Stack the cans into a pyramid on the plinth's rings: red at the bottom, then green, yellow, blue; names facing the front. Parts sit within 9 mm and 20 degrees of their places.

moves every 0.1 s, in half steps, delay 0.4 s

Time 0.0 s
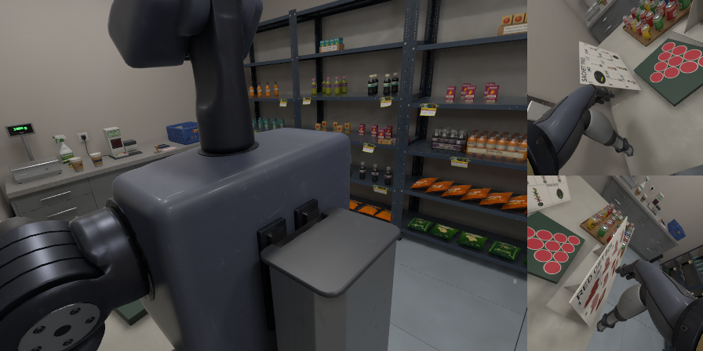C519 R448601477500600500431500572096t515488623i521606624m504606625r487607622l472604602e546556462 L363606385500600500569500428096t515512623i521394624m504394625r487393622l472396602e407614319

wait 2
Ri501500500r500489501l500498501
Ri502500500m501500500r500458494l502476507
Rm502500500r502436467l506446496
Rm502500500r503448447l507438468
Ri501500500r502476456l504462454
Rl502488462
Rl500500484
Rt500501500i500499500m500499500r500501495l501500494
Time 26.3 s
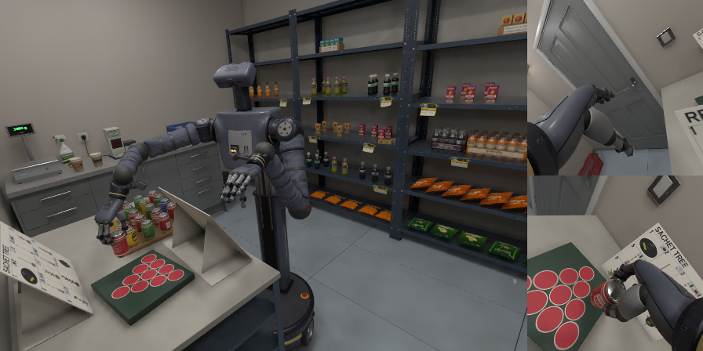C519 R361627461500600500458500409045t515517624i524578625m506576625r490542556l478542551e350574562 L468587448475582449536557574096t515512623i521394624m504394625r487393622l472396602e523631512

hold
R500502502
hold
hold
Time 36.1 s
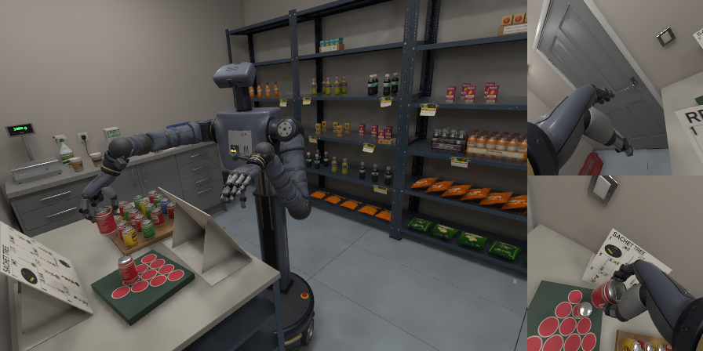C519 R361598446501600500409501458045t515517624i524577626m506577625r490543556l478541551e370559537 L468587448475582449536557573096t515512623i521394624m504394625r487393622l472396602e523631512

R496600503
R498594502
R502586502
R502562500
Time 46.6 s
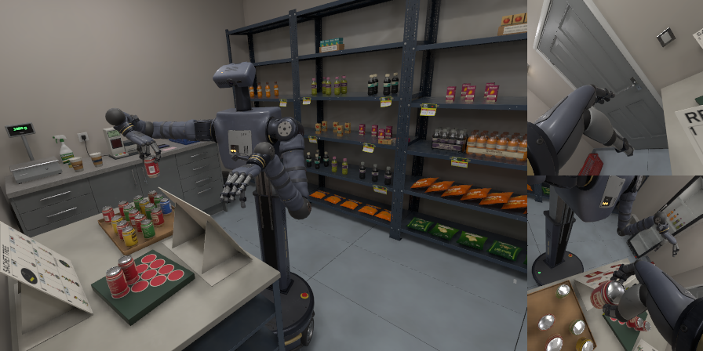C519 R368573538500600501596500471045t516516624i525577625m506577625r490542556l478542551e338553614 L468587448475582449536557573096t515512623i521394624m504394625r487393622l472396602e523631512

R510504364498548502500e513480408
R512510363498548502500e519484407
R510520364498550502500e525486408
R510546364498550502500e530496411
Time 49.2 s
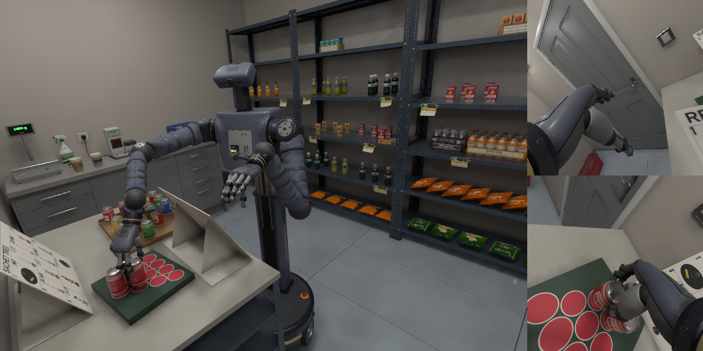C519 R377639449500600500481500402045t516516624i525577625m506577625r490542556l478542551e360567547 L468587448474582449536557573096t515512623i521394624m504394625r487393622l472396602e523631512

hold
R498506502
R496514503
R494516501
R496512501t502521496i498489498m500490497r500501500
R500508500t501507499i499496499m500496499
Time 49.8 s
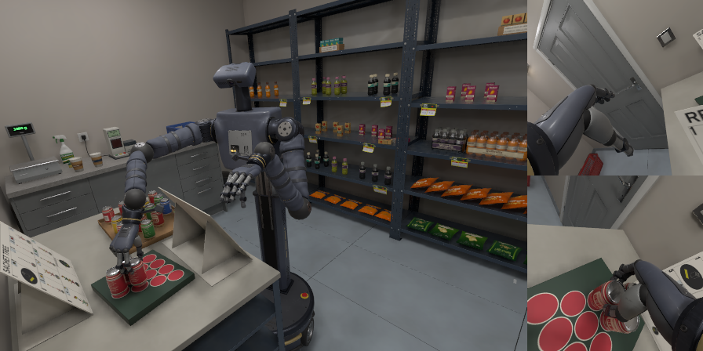C519 R377639448500600500481500402045t516516624i525577625m506577625r490542556l478542551e360568547 L468587448474582449536557573096t515512623i521394624m504394625r487393622l472396602e523631512

R502504502t500499500i500501500m500501500r500499500
R500502502t500498500i500502500m500502500r500499500
Rt500497500i500503500m500503500
R500502500t500496500i500504500m500504500
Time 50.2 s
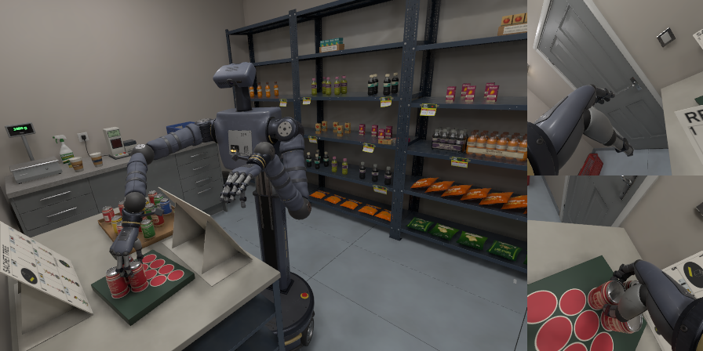C519 R376642449500600500481500402046t516516624i524577625m506577625r490543556l478542551e360569547 L468587448474582449536557573096t515512623i521394624m504394625r487393622l472396602e523631512

Rt499495500i500505500m500505500r500500503l501498502
Rt499497500i500503500r500499503l500499503
Rt499499500m500502500r500499507l501498506
R500492502t500499500i499502500m500502500l500499503
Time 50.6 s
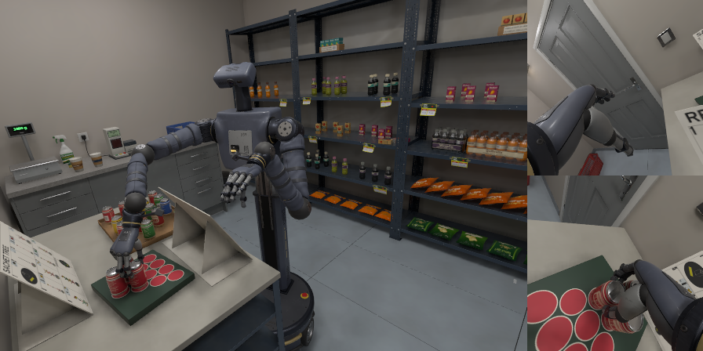C519 R376643449500600500481500402055t516511624i524581625m506581625r490542556l478542551e360570547 L468587448474582449536557573096t515512623i521394624m504394625r487393622l472396602e523631512

R500476502t500499500l501498503
R500456502r500500502l500499503
R498438502r500500502e491464504
R493444518500498502500r500500502
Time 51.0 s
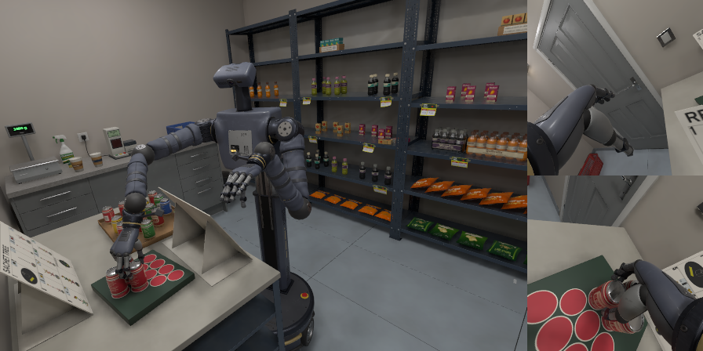C519 R376642449500600500481500402059t515509624i524584625m506584625r490540562l479540556e360569547 L468587448474582449536557573096t515512623i521394624m504394625r487393622l472396602e523631512

R486468541500494500500
R471492571500490500500
R458498598500486500500
R452500619500484500500e437486614
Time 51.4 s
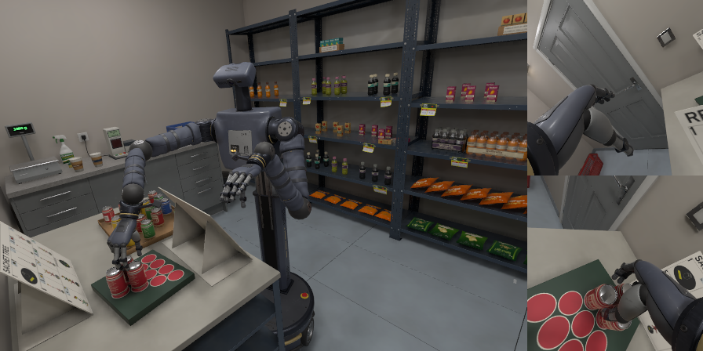C519 R375631450500600500481500402061t515509624i523585625m506585625r490540565l478539559e357563549 L468587448474582449536557573096t515512623i521394624m504394625r487393622l472396602e523630512

R451498626502482498500
R453498625502482498500
R453500625502482500500
R451502626502482500500
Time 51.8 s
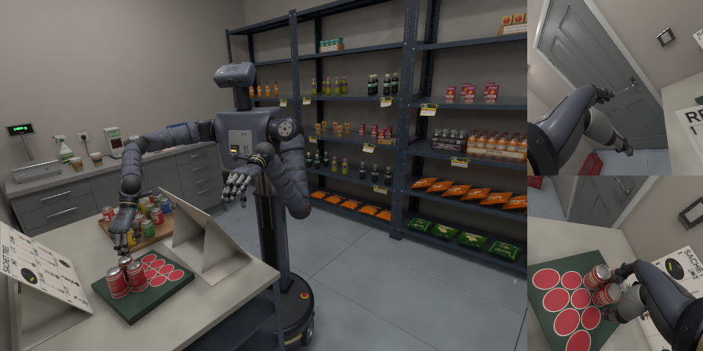C519 R366630473499600499492499400061t515508624i523585625m506585625r490540566l478539559e345561568 L468587448474582449536557573096t515512623i521394624m504394625r487393622l472396602e523631512

R449500626502482500500
R449500626502482500500
R451500626500482498500
R451502626500482498500
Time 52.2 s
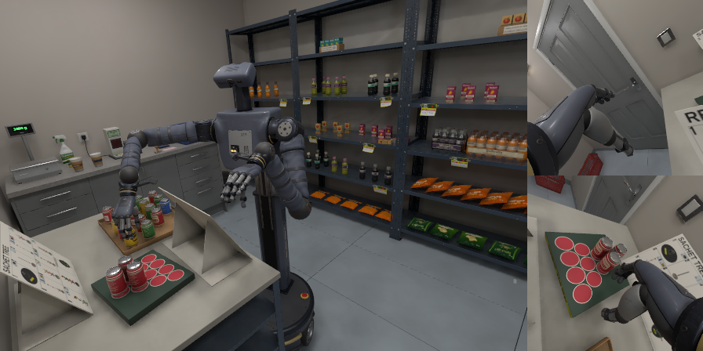C519 R355630500500600500506500400062t515508624i523585625m506585625r490540566l478539559e337560596 L468587448474582449536557573096t515512623i521394624m504394625r487393622l472396602e523631512

R451500626502480500500
R450500622502482500500
R451504617502482500500
R460516597502486500500
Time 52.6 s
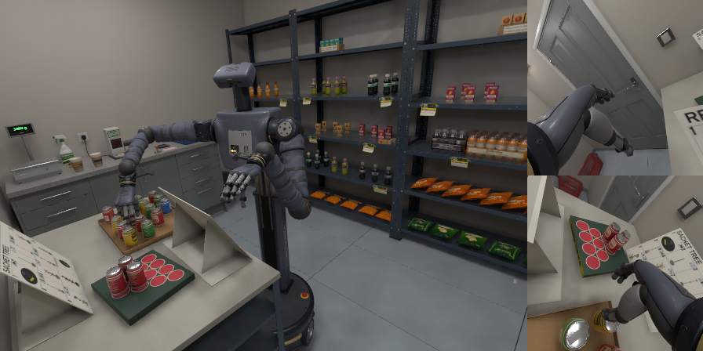C519 R346630524500600499517499401062t515508624i523585625m506585625r490540566l478539559e340560624 L468587448474582449536557573096t515512623i521394624m504394625r487393622l472396602e523631512

R472536567500490500500
R484544536
R494538513502498500500
R500524502
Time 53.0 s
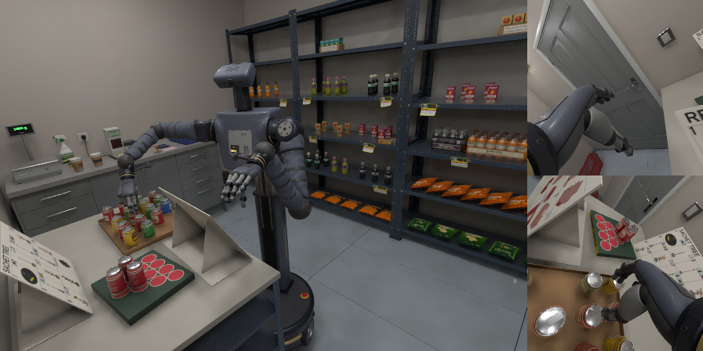C519 R336631548500600500529500404062t515508624i523585625m506585625r490540566l478539559e348560643 L468587448474582449536557573096t515512623i521394624m504394625r487393622l472396602e523631512

R500510500
hold
hold
hold
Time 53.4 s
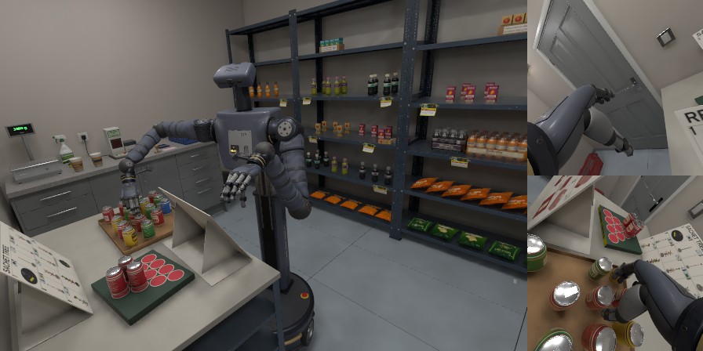C519 R334639553500600500532500405062t515508624i523585625m506585625r490540566l478539559e348560644 L468587448474582449536557573096t515512623i521394624m504394625r487393622l472396602e523631512

hold
hold
R502500498
hold
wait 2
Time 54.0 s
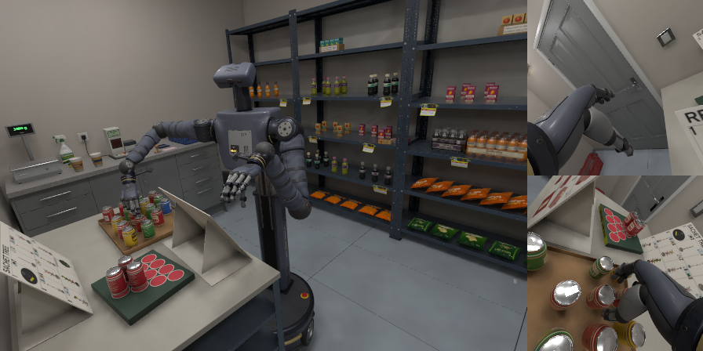C519 R334639553500600500531500405062t515508624i523585625m506585625r490540566l478539559e348560644 L468587448474582449536557573096t515512623i521394624m504394625r487393622l472396602e523631512

R500524500
R500546500t500501500i500499500m500499500
R500548500
R498536500t500504500i500495500m500496500
R500522500t500512500i500488500m500488500
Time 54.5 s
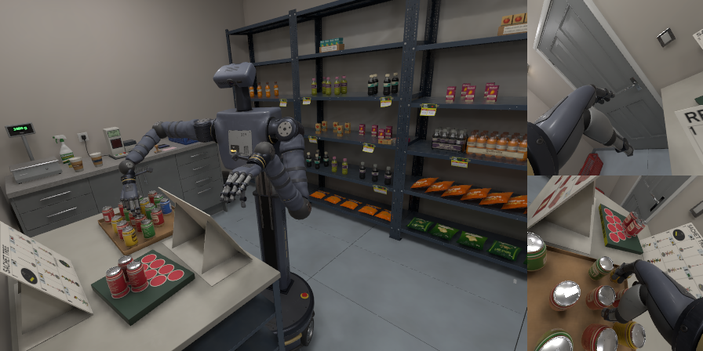C519 R334641553500600500531500405062t515508624i523585625m506585625r490540566l478539559e347560643 L468587448474582449536557573096t515512623i521394624m504394625r487393622l472396602e523631512

R500510500i500488500m500488500
Rt500511500i500489500m500489500
Rt500508499i500498500m500499499
Rt501519497i499494499m500495498r500500497l501501498
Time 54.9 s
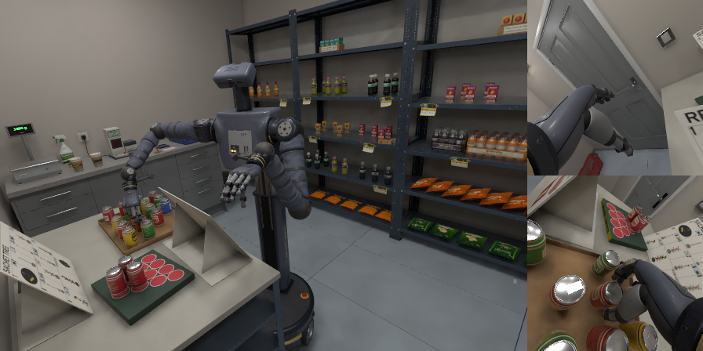C519 R334649553500600501532500405056t515511625i523582625m506582625r490540566l478539559e345561639 L468587448474582449536557573096t515512623i521394624m504394625r487393622l472396602e523631512

R500502502t502527494i499490498m500491496
R502498502i499488497r500500497l501501497
R502488500t503527494i498484497m500486496r500500497
R500470498i498484497l500500498
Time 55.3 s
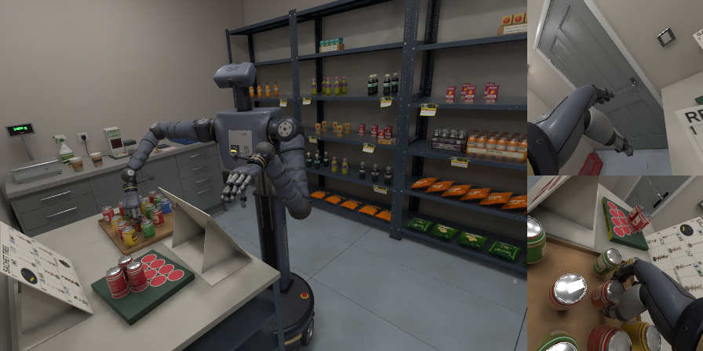C519 R334649553500600500531500405047t515515625i524577626m506577625r490540565l479539559e345561639 L468587448474582449536557573096t515512623i521394624m504394625r487393622l472396602e523631512

R500434498r500500497l500500498
R502402498r500500497l500500498e519500535 Le500500502
R506388491500498500500
R513390475500494500500r500501497l500501498
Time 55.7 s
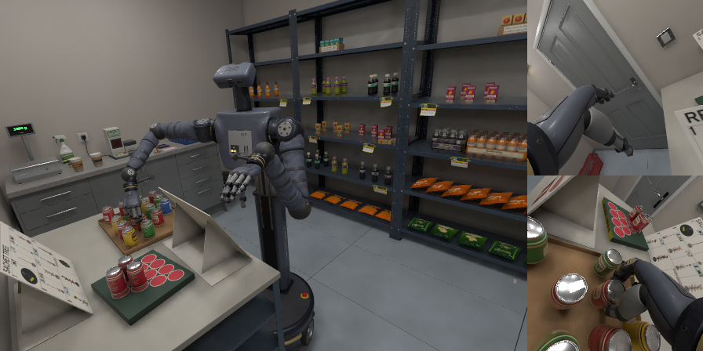C519 R334645553500600500531500405045t515516625i524577625m506576625r490540561l479540555e346560640 L468587448475582449536557574096t515512623i521394624m504394625r487393622l472396602e523631512

R528414446500488500500
R541440415500484500500
R552472392500480500500t501527493r499501499l500501499
R557494383500476500500
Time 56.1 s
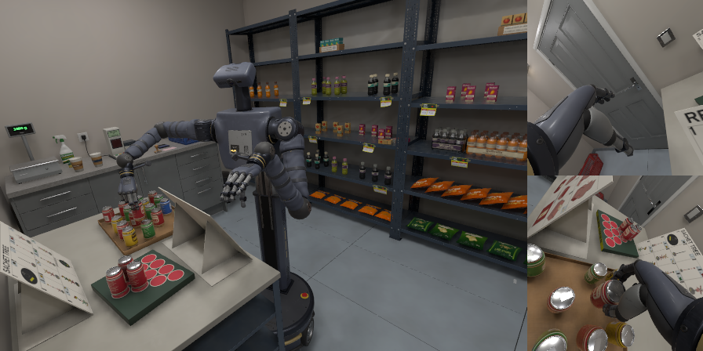C519 R336622549500600500534500406045t516516625i524577625m506576625r490541558l479540553e349560645 L468587448474582449536557573096t515512623i521394624m504394625r487393622l472396602e523631512

R558506381500476500500e464492375
R559506383500476500500r500502499l500500499e475488370 Le502498502
R561506382500476500500e485494369
R559504383498476500500e497498370
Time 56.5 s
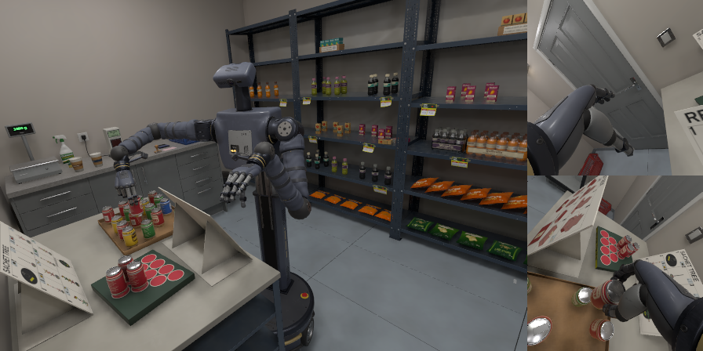C519 R346617529499600500547500412045t515516624i524577625m506576625r490542557l478542552e341559627 L468587448475582449536557573096t515512623i521394624m504394625r487393622l472396602e523631512

R559506383498478498500e509502366
R559506383498478500500e519508366
R559506383500476500500e535512363
R559512385500476500500e548516367
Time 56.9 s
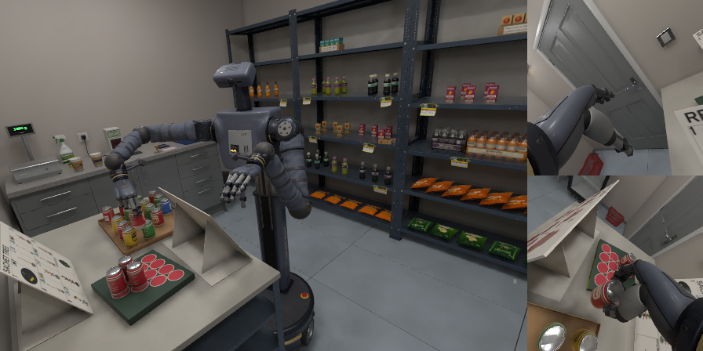C519 R360619500500600501564501423045t515516624i524577625m506576625r490543556l478542551e337558598 L468587448475582449536557573096t515512623i521394624m504394625r487393622l472396602e523631512

R553530394498478500500e555530383
R546554412498482500500e560540397
R530570443498490500500
R513574473498494500500
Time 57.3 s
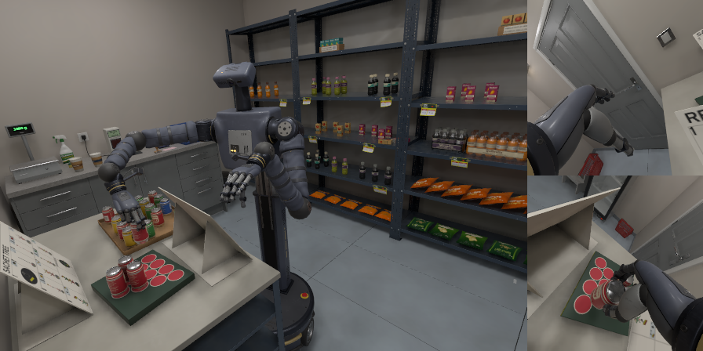C519 R373622475500600501576500435045t515516624i524577625m506576625r490543556l478542551e344560569 L468587448475582449536557573096t515512623i521394624m504394625r487393622l472396602e523631512

R501558494
R498530500
R498512502
hold
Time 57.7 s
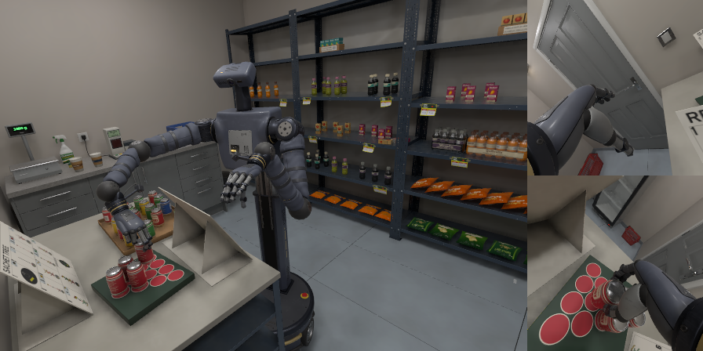C519 R379636464500600501581500442045t515516624i524577625m506576625r490544556l478542551e355569553 L468587448474582449536557574096t515512623i521394624m504394625r487393622l472396602e523631512

hold
hold
hold
hold
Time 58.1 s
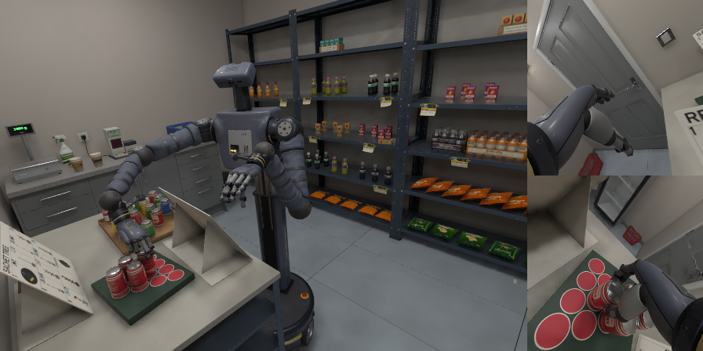C519 R378639464500600500581500441045t515516624i524577625m506576625r490544556l478542551e356572552 L468587448474582449536557573096t515512623i521394624m504394625r487393622l472396602e523631512

R500498502
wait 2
R498506498
R497514496
R497516496t503527494
R499512496t502521496i499489498m500490498
R500506498t501507499i500496499m500497499
